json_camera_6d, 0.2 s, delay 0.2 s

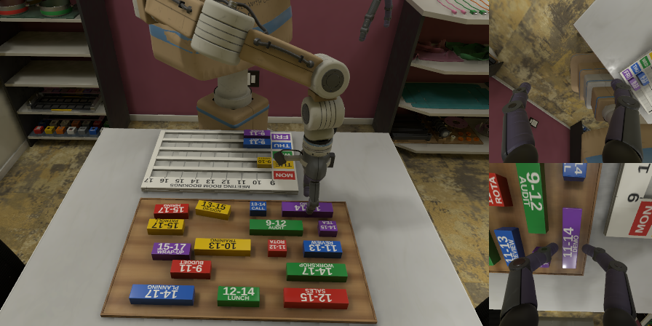R 149 85 867, 0 78 63, 1 -63 78, 38, tips 0 -28 146, 0 27 147. L 373 -382 1064, -1 78 63, -67 47 -58, 126, tips 0 75 146, 0 -74 147. Base. Camera 661, 0 -78 -63
{"right": {"position": [0.149, 0.085, 0.867], "rotation": [-1.000, -0.012, 0.009, 0.014, -0.629, 0.778], "gripper": 0.038, "thumb": [0.000, -0.028, 0.146], "index": [0.000, 0.027, 0.147]}, "left": {"position": [0.373, -0.382, 1.064], "rotation": [0.745, 0.423, -0.515, -0.667, 0.465, -0.582], "gripper": 0.126, "thumb": [0.000, 0.075, 0.146], "index": [0.000, -0.074, 0.147]}, "base": [0.000, 0.000, 0.000]}

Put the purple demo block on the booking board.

{"right": {"position": [0.148, 0.096, 0.877], "rotation": [-1.000, -0.013, 0.008, 0.014, -0.625, 0.780], "gripper": 0.024, "thumb": [0.000, -0.018, 0.146], "index": [0.000, 0.022, 0.147]}, "left": {"position": [0.373, -0.382, 1.064], "rotation": [0.745, 0.422, -0.516, -0.667, 0.466, -0.582], "gripper": 0.126, "thumb": [0.000, 0.075, 0.146], "index": [0.000, -0.074, 0.147]}, "base": [0.000, 0.000, 0.000]}
